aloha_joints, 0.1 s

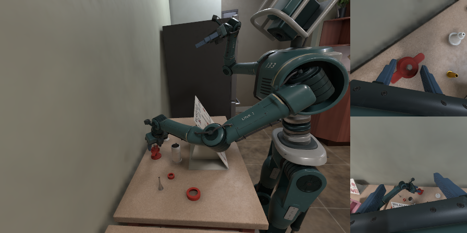R joints 81 46 -19 126 -101 91 44, 414 -161 578, 76 55 -34, 52 -83 -17, 110. L joints 56 11 -51 53 -129 61 -11, 662 74 70, 39 -32 -86, -63 -77 -1, 55. Torso joints 503. Base. Camera 270 810 555, 30 -88 -36, -95 -29 -10
[0.978, 0.199, -0.890, 0.931, -2.252, 1.072, -0.196, 0.50, 1.420, 0.808, -0.333, 2.202, -1.764, 1.580, 0.769, 1.00, 0.503, 0.000, 0.000, 0.000]

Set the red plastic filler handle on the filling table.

[0.974, 0.196, -0.892, 0.918, -2.252, 1.060, -0.202, 0.50, 1.420, 0.808, -0.332, 2.203, -1.764, 1.580, 0.769, 1.00, 0.503, 0.000, 0.000, 0.000]
